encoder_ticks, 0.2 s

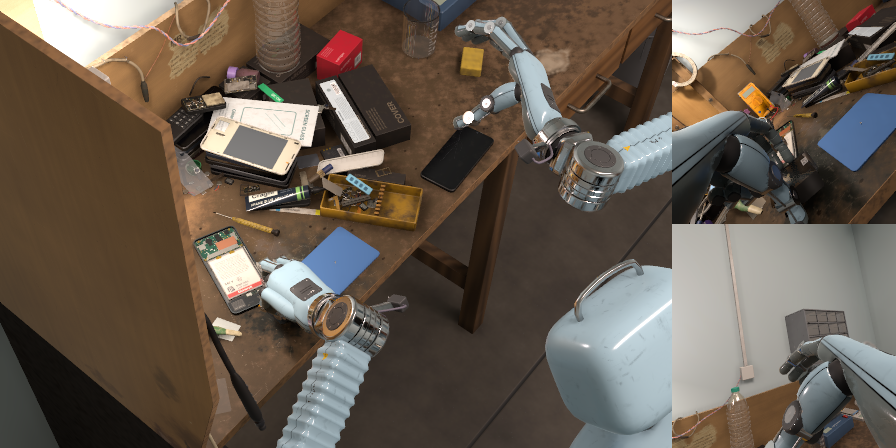R joints 136 93 -67 132 44 -98 125, 607 -239 1133, 81 26 -53, 52 -74 43, 108, tips 16 23 126, 25 155 127, 7 155 127, -11 156 122, -28 156 103. L joints 88 57 -45 114 44 -81 57, 688 49 810, 7 -1 -100, -97 23 -7, 62, tips 16 -48 128, 26 -126 127, 7 -126 127, -10 -63 68, -21 -61 59. Torso joints 123. Camera 79 683 2145, 39 -47 -79, -77 -64 0
3590,3108,1283,3555,2544,933,3472,108,16,23,126,25,155,127,7,155,127,-11,156,122,-28,156,103,3049,2693,1541,3346,2552,1132,2697,62,16,-48,128,26,-126,127,7,-126,127,-10,-63,68,-21,-61,59,123

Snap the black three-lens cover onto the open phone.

3591,3108,1284,3554,2545,934,3470,108,16,23,126,25,155,127,7,155,127,-11,156,122,-28,156,103,3077,2678,1529,3224,2605,1223,2593,61,17,-48,128,26,-125,127,7,-126,127,-9,-63,69,-20,-61,59,122
